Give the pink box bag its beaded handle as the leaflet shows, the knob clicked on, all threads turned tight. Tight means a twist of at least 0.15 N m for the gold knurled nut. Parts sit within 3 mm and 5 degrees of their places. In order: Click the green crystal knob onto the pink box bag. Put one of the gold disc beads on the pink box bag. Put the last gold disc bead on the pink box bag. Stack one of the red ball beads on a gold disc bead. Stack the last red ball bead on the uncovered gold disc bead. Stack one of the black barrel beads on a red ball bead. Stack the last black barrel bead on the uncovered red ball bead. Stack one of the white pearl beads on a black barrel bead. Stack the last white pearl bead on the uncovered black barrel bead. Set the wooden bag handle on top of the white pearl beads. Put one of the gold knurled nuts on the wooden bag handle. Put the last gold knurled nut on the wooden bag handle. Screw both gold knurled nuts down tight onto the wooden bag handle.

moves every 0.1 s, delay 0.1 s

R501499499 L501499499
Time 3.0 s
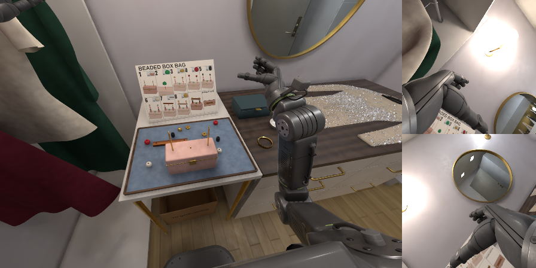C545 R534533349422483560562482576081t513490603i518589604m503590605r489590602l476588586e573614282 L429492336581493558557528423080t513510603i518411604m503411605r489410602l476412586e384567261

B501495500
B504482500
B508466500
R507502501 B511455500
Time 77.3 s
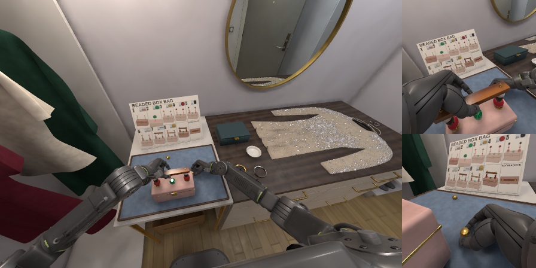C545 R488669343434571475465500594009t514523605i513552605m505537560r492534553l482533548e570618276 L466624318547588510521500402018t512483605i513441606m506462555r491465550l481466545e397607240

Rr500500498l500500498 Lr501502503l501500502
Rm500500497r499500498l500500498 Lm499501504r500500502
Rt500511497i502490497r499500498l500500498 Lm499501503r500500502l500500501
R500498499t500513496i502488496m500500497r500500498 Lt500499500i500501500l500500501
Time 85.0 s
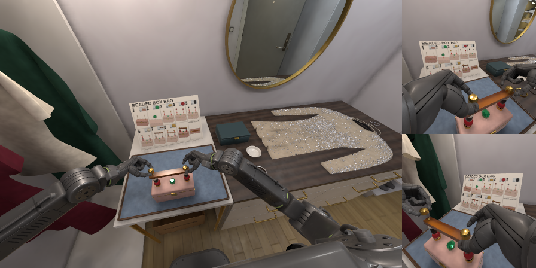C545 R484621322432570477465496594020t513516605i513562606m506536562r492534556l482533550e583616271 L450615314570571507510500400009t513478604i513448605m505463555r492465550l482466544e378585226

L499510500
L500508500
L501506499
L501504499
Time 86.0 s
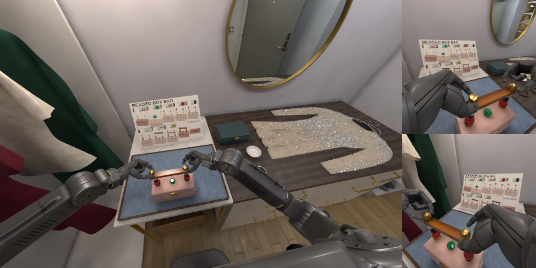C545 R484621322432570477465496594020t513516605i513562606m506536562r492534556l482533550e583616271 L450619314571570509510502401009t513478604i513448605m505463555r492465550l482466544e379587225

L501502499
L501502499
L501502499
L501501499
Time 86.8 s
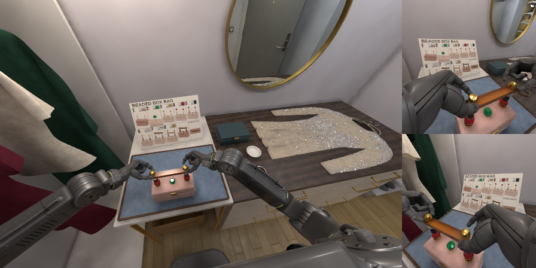C545 R484621322432570477465496594020t513516605i513562606m506536562r492534556l482533550e583616271 L450621314571570509510502401011t513479604i513446606m505463555r492465550l482466544e379587225

Lt500502500i500499500
Lt500503500i500498500
Lt500506500i500493500m500500501r500500501l500500501
Li500492500m500499503r500500502l500500502
Lt500502500r500500503l500500503
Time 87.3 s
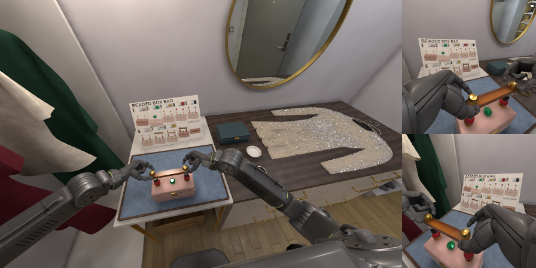C545 R484621322432570477465496594020t513516605i513562606m506536562r492534556l482533550e583616271 L450621314571570509510502401019t513484604i513440606m505463557r492465551l482466545e379587225

Lm500500505
hold
Lm500501503r500500502l500500501
Ll500500501
Ll500500501
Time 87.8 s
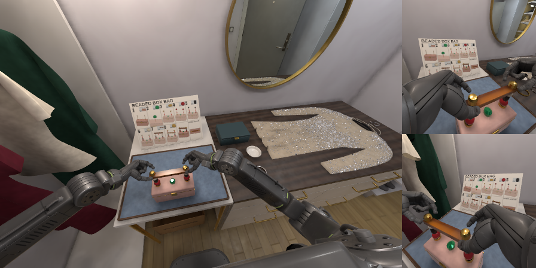C545 R484621322432570477465496594020t513516605i513562606m506536562r492534556l482533550e583616271 L450621314571570509510502401020t513484604i513437606m505464562r492466554l481466548e379587225

Lr500501501
Ll500500501
Lr500501501l501501502
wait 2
R501496499t500495500i500505500 L501496499t500504500i500496499
R501493499 L501492499
R501487499 L501487499t500504500i500497500
R501484499 L501484499
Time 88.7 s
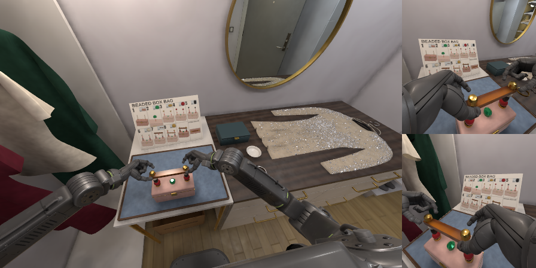C545 R484619322432570477465496594026t513513605i513566606m506536562r492534556l482533550e583616272 L450619314571570509510502401025t513487604i513434605m505464562r492467555l482467550e379586225

R501484498 L501485499
R501487499 L501487499
R501492499
hold
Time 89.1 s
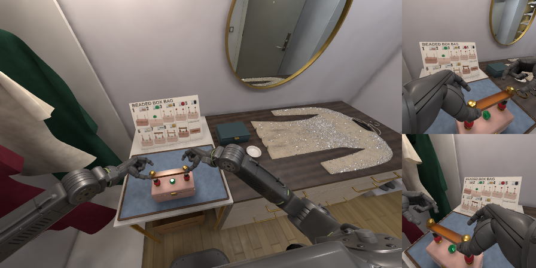C545 R484615321432570477465496594027t513512605i513567605m506536562r492534556l482533550e582615274 L450614314571570509510502401027t513488604i513433605m505464562r492467555l482467550e378585225

hold
L500499499
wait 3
Rt500498500i500503500m499500503
Rt500491501i502511501m499505519
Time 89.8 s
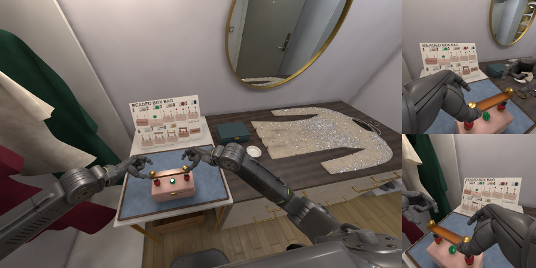C545 R484614321432570477465496594027t513512605i513567605m506536563r492534556l482533550e582615274 L450614314571570509510502401027t513488604i513433605m505464562r492467555l482467550e378585225

Rt500484500i504518500m499524537
Rt500481498i505517498m497544536
Ri505510498m499544521
Rm503531506
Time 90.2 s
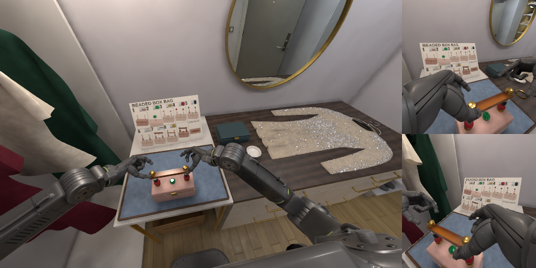C545 R484614321432570477465496594070t512494604i517586605m503568604r492534556l482533550e582615274 L450614314571570509510502401027t513488604i513433605m505464562r492467555l482467550e378585225

Ri502503499m503515500
hold
hold
hold
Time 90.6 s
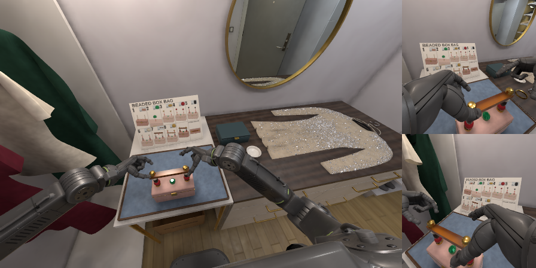C545 R484614321432570477465496594081t512490603i520587605m506590605r492534556l482533550e582615274 L450614314571570509510502401027t513488604i513433605m505464562r492467555l482467550e378585225

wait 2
Lt500502500i500497500m500500502
Lt500508501i502491501m499497515
Lt500515501i504486501m499484533
Lt500518499i505482499m500456539
Lt500514498i505487498m501454527
